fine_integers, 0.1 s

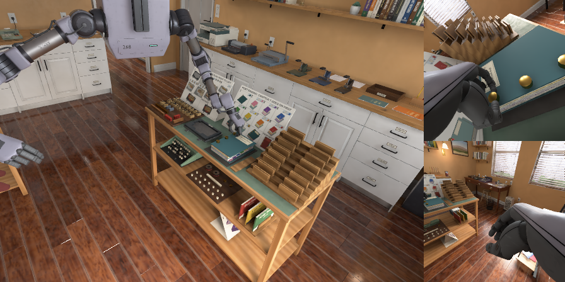R 420 -479 307, -19 49 -85, 81 57 15, 14, tips 15 32 125, 22 62 125, 5 61 126, -11 40 66, -27 37 60. L 254 492 51, 0 0 -100, -95 -32 0, 7, tips 15 -30 108, 22 -61 109, 5 -44 65, -12 -41 57, -27 -38 53. Base. Camera 1257 -332 867, -69 45 -56, 50 86 8
41966,-47883,30718,-11925,-24066,-5201,1405,1494,3233,12460,2176,6180,12541,500,6095,12559,-1134,4035,6554,-2700,3743,5989,25371,49173,5087,25503,-18312,-60,721,1535,-3002,10776,2214,-6077,10918,500,-4368,6531,-1158,-4112,5746,-2726,-3810,5334,0,0,0

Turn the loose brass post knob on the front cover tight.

41951,-47889,30698,-11934,-24071,-5198,1393,1491,3213,12465,2170,6223,12565,500,6100,12557,-1151,4032,6563,-2701,3742,5997,25384,49393,5089,22520,-21884,-64,0,1731,-4407,10162,2115,-4689,10112,500,-4368,6374,-1149,-4137,5663,-2719,-3883,5232,-2,24,0
